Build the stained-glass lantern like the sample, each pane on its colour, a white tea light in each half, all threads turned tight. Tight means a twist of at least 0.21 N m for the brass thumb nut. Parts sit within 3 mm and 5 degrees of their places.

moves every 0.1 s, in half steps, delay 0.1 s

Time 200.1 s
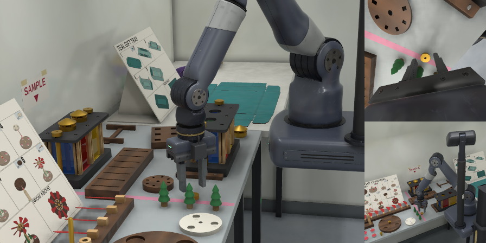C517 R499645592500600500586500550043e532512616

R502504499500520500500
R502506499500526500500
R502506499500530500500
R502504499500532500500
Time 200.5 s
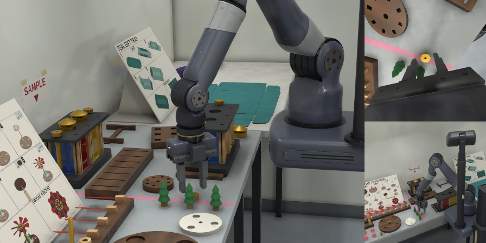C517 R499646592500600500592500539043e532513615

R501504497500530500500
R501510497498526501500
R501514497498520501500
R500516500500512500500
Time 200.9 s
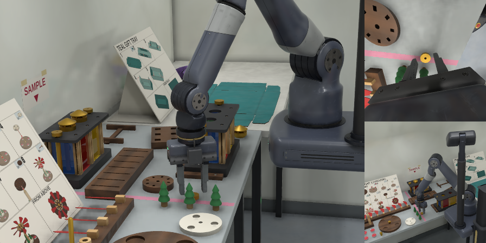C517 R499648591500600500598500518043e531514614

R501516502
R501512502
hold
hold
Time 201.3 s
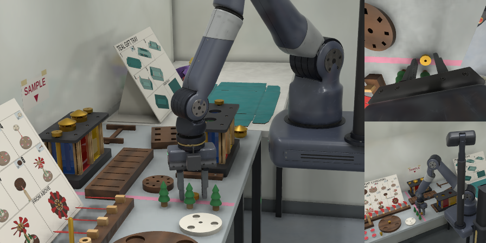C517 R499651591500600500599500513043e529516613

R503498501500500500460
R503498501500500500460
R501498502500500500460
hold
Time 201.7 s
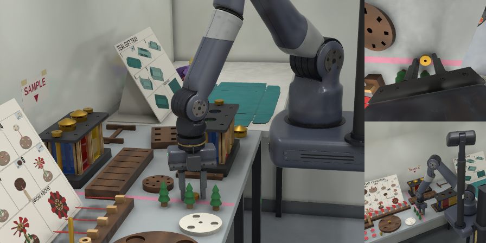C517 R499651591500600500599500513032e529516613

hold
hold
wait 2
R502484506500494500500
R505466513500482500500
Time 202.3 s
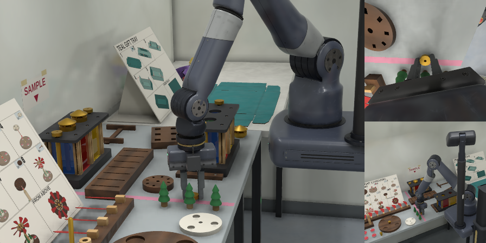C517 R499651591500600500599500513026e529516613

R508442531498454501500
R509426548498426501500
R514418559500406500500
R516422565503398501500
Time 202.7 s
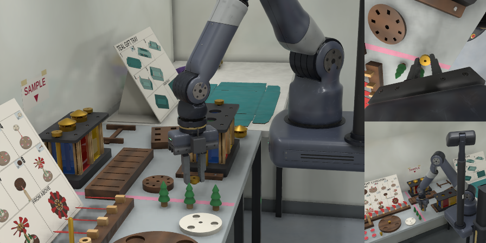C517 R500640597500600499590501544026e535508621

R514430565500398500500
R515432567500396500500
R514434565502394499500
R514436565502394499500
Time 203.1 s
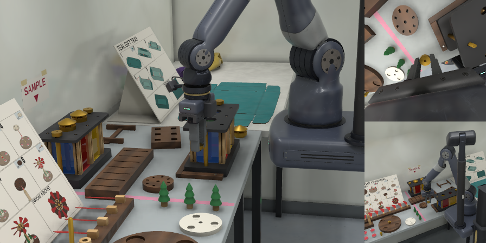C517 R503624611499600499534501594026e548497634

R514438565500394500500
R514440565500396500500
R513452557503408501500
R509462548503422501500
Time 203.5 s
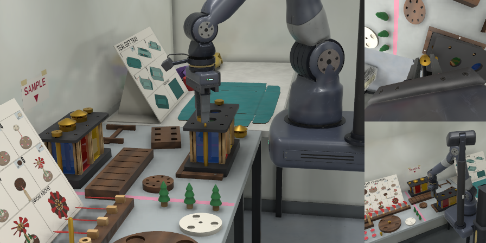C517 R506610625499600499458500591026e562491644

R507480529502452499500
R503498514500480500500
R501504504500494500500
hold
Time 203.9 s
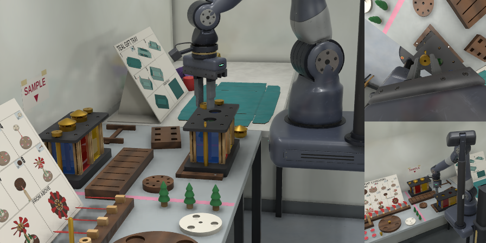C517 R508606632499600500427499568026e568489647

hold
hold
R498512501
R498524501
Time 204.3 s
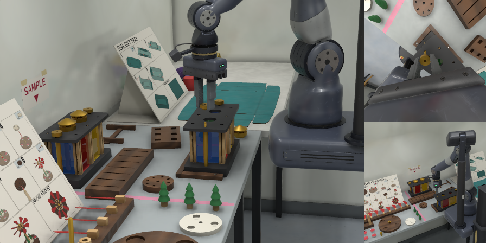C517 R508606632499600500426499568026e568489647

R501534502
R501536502
R501530502
R501522502
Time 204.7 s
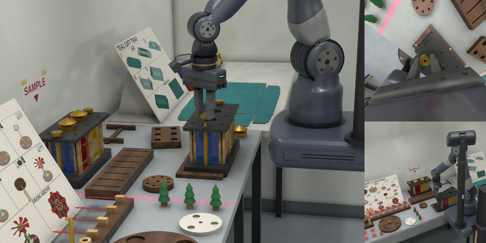C517 R508614632499600500426499568026e562491646

R501518502
R501516502
R500508500
hold
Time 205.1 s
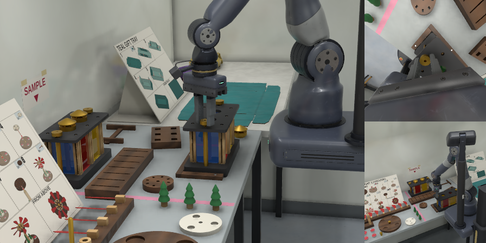C517 R508617632499600500426499568026e558492645

R500506500
hold
R501506502500504500505
R500504500500528500500
R500502500500558500500
R500502500500586500500
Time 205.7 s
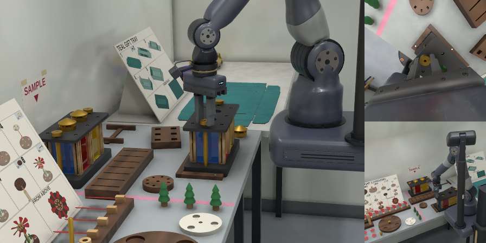C517 R508617632499600500432499574026e558492645

R500502500500604500500
R500502500500612500500
R500502500500616500500
R500502500500614500500
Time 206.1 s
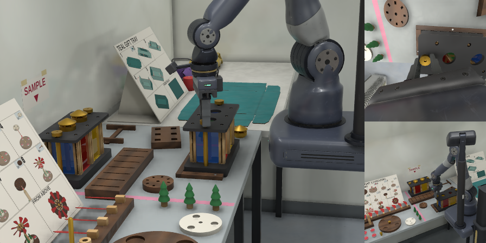C517 R508617632499600501498499600027e558492645

R500502500500616500500
R501502502501616502500
R501502502501614502500
R501502502498614501500
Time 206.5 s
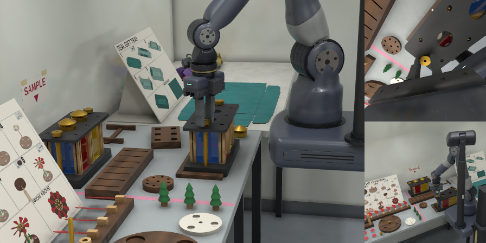C517 R508617632499600501574500567027e558492645

R501502502498614501500
R501502502500616500500
R501502502500614500500
R501502502501616502500
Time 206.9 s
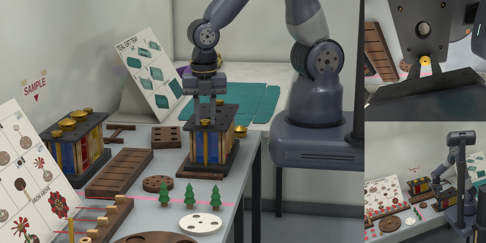C517 R508617632500600500600500490027e558492645

R501502502501612502500
R501502502500596500500
R501502502500576500500
R501502502500542500500
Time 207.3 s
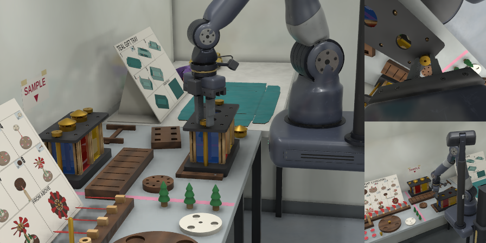C517 R508617632499600500562501422027e558492645

R501502502500516500500
hold
hold
R501500502
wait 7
R501500502500496500510
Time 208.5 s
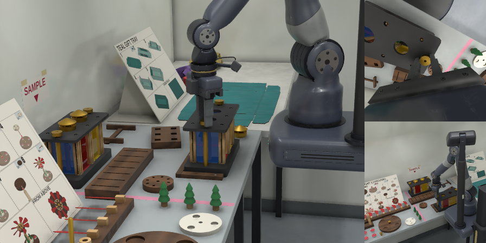C517 R508617632499600500547501412027e558492645

R501500502500470500508
R501500502500440500500
R503500501500412500500
R503500501500394500500
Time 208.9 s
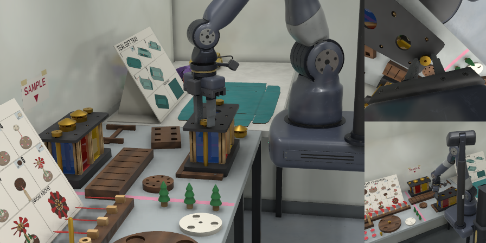C517 R508617632499600500571501430035e558492645

R500500500500382500500
R500500500500382500500
R501498502500384500500
R501498502500380500500
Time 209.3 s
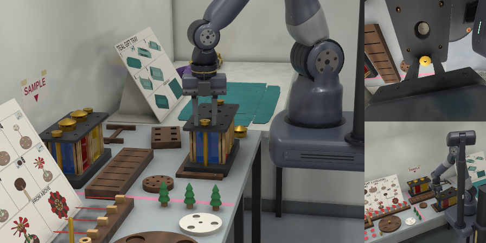C517 R508617632499600501600501508035e558492645

R501500502500380500500
R501500502500382500500
R501500502500382500500
R500498500502380499500
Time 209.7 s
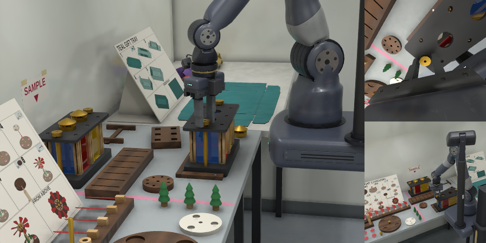C517 R508617632499600500556500583035e558492645

R500500500502382499500
R501500502499382498500
R501500502499382498500
R501498502500382500500
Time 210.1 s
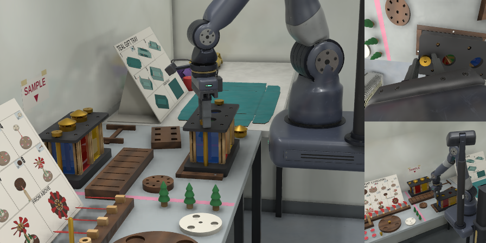C517 R508617632500600500471500596035e558492645

R503498501500382500500
R503500501500382500500
R500500500500384500500
R500500500500382500500
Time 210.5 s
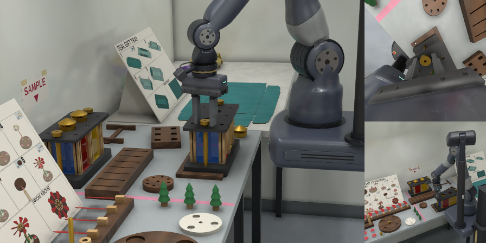C517 R508617632499600500408499538035e558492645

R501498502500380500500
R501498502500380500500
R501500502500380500500
R501500502500380500500
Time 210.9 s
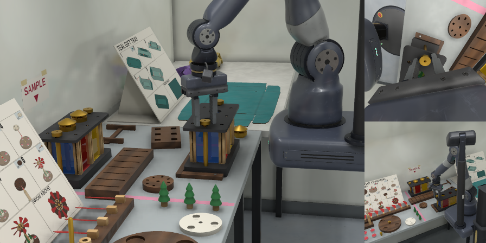C517 R508617632499600500412500453035e558492645

R503500501500380500500
R503498501500386500500
R501498502500402500500
R500500500500426500487
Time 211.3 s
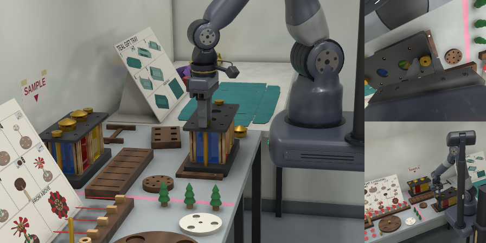C517 R508617632500600500479500402035e558492645

R500500500500458500500
R501500502500492500500
R501498502500528500500
R501498502500558500500
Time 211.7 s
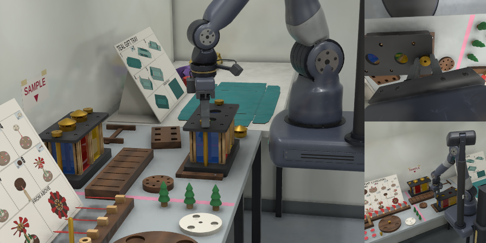C517 R508617632500600501501501400027e558492645

R501498502501588502494
R501498502501608502500
R501498502498616501500
R501498502498616501500
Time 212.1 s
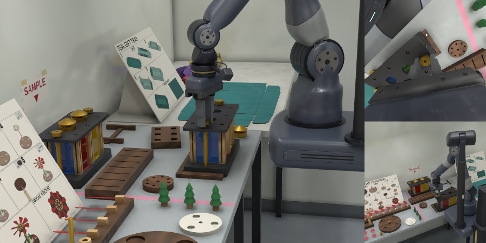C517 R508617632499600500437500422027e558492645

R501498502500620500500
R501498502500618500500
R501498502501620502500
R501500502500618500500
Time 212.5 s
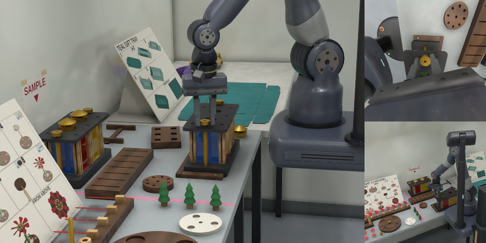C517 R508617632499600500400499500027e558492645

R501500502500618500500
R501500502500618500500
R501500502500618500500
R501498502501620502500
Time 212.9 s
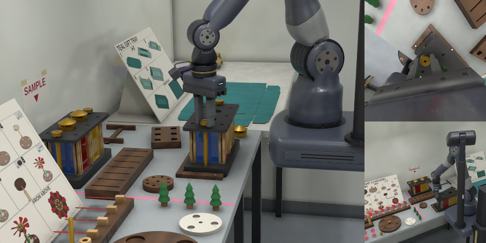C517 R508618632500600500436500577027e558492645

R501498502501618502500
R501500502500616500500
R501500502500618500500
R501500502501618502500
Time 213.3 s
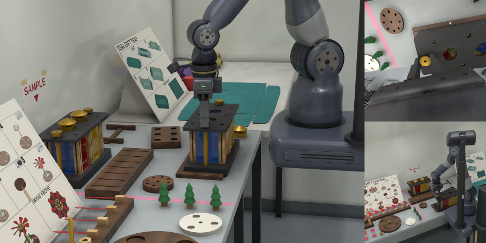C517 R508618632500600500519500598027e558492645

R501500502501620502500
R501498502500618500500
R501500502498620501500
R501500502501620502500
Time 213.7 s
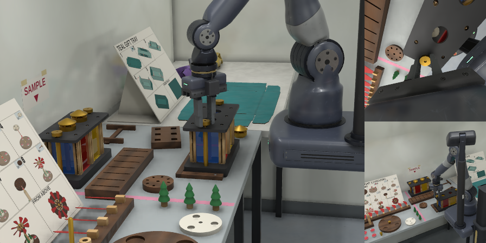C517 R508618632500600500588500547027e558492645

R501500502501618502500
R501500502501616502500
R501500502498618501500
R501500502498614501500
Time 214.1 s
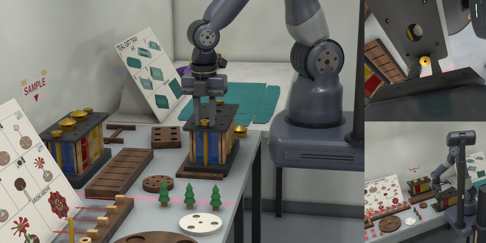C517 R508618632500600501592501461027e558492645

R501500502501598502500
R501498502501578502500
R501498502500542500500
hold
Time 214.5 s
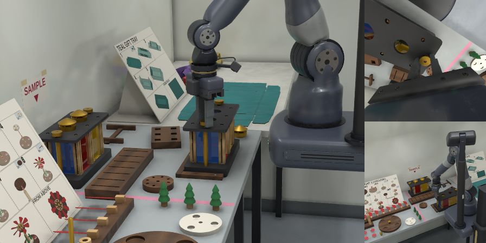C517 R508618632499600500549501413027e558492645

R501498502500502500500
hold
R501498502500496500510
R500498500500470500508
R500498500500440500500
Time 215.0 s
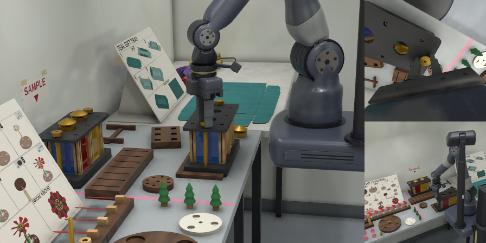C517 R508618632499600500548500412029e558492645

R501500502500412500500
R501500502500392500500
R503500501500384500500
R503500501500380500500
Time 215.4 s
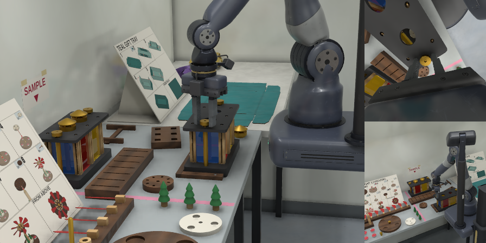C517 R508618632499600500589501454035e558492645

R501500502500382500500
R500498500500382500500
R500498500500382500500
R501500502500382500500
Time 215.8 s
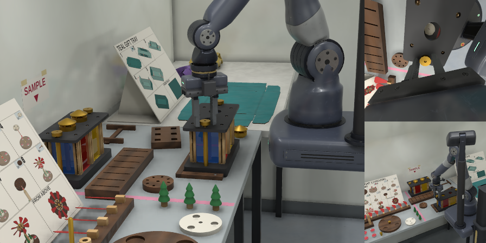C517 R508618632499600500591501541035e558492645

R501500502500380500500
R501500502502380499500
R501498502502380499500
R501498502500382500500
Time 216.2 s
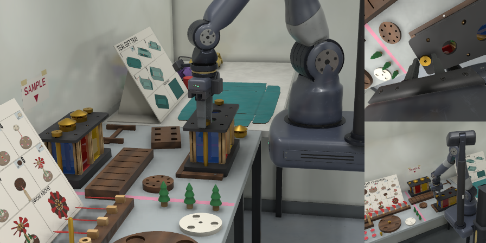C517 R508618632499600501526500597035e558492645

R501500502500382500500
R503500501500380500500
R502500499499380498500
R500498500500380500500
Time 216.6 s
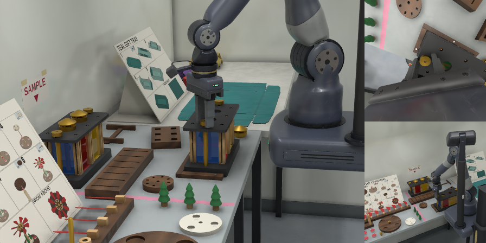C517 R508618632499600500442499581035e558492645

R501500502500382500500
R501500502502384499500
R501500502502382499500
R500498500500380500500
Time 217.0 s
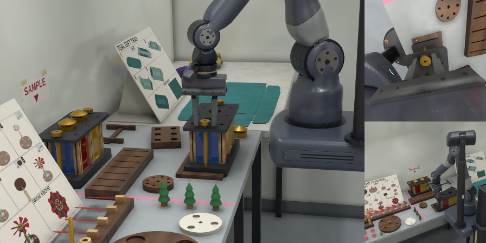C517 R508618632499600500400499506035e558492645

R501498502500380500500
R501498502500382500500
R501500502500382500500
R501500502500386500500
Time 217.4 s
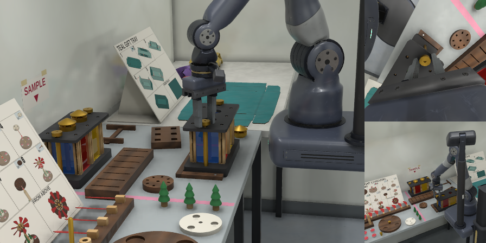C517 R508617632499600501433500426035e558492645

R503500501500400500500
R503498501500424500487
R500498500500458500500
R500500500500492500500
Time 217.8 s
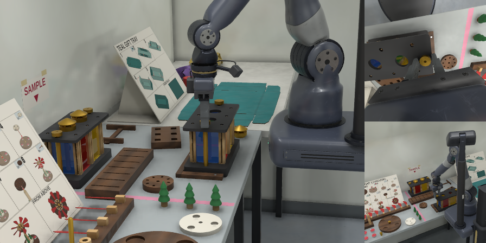C517 R508618632499600500499500400034e558492645

R500500500500528500500
R500500500500558500500
R500500500498588501494
R500500500498610501500
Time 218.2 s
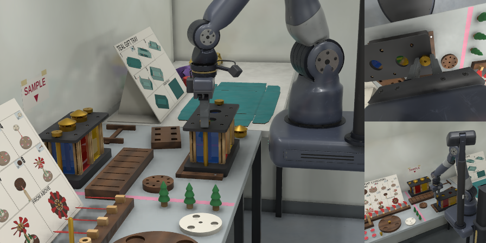C517 R508617632499600501484501401027e558492645

R500500500500616500500
R500500500500616500500
R500500500500618500500
R500500500500618500500
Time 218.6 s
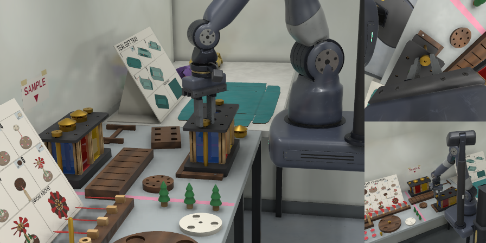C517 R508617632499600500415500447027e558492645

R500500500500620500500
R500500500500620500500
R500500500501620502500
R500500500501618502500
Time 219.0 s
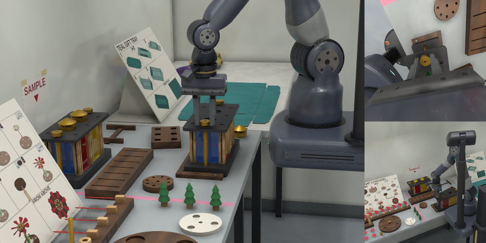C517 R508618632500600500405500532027e558492645

R500500500498618501500
R500500500498620501500
R500500500499618503500
R500500500501618502500
